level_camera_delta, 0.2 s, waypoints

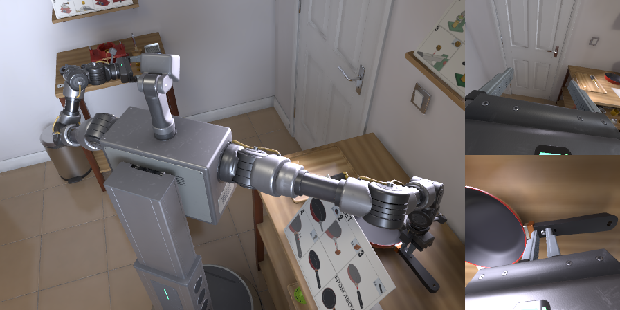R 498 1232 728, 0 100 0, 48 0 -88, 15. L -410 921 1427, 92 15 35, 34 12 -93, 110. Base. Camera 2162, -5 71 70, 100 7 0

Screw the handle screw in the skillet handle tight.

R500500500500441500500 L500500500 B500500500
